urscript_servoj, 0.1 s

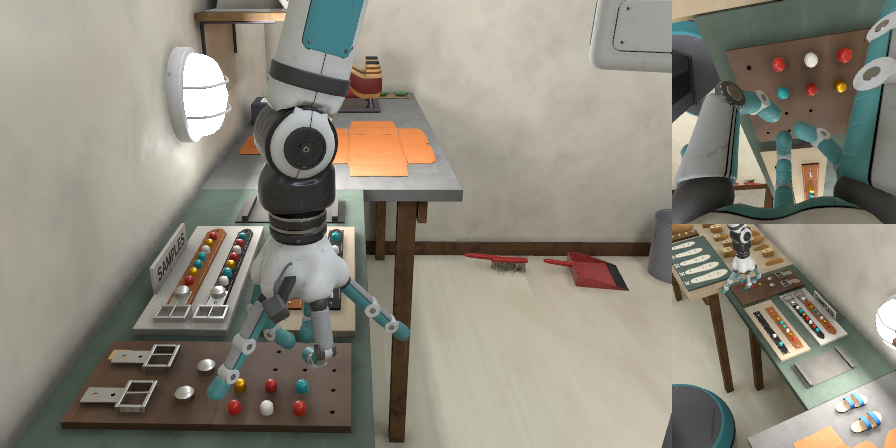R joints -44 62 101 -1 16 82, 410 334 44, 0 -1 -100, 80 -60 1, 22, tips 0 -19 133, 111 -36 131, 11 15 132, -11 15 132, -111 -36 131. Torso joints 867. Base. Camera 134 798 437, 41 -82 -40, -90 -44 -1
servoj([-0.7635, 1.0864, 1.7685, -0.0235, 0.2865, 1.4316])
rq_move(220)
set_thumb([0.000, -0.019, 0.133])
set_index([0.111, -0.036, 0.131])
set_middle([0.011, 0.015, 0.132])
set_ring([-0.011, 0.015, 0.132])
set_little([-0.111, -0.036, 0.131])
set_torso([0.867])
set_base([0.000, 0.000, 0.0000])

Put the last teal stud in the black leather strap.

servoj([-0.7851, 1.0896, 1.7589, 0.0032, 0.2827, 1.4444])
rq_move(219)
set_index([0.113, -0.037, 0.128])
set_middle([0.011, 0.015, 0.133])
set_ring([-0.011, 0.016, 0.132])
set_little([-0.113, -0.037, 0.130])
set_base([0.000, 0.000, 0.0001])
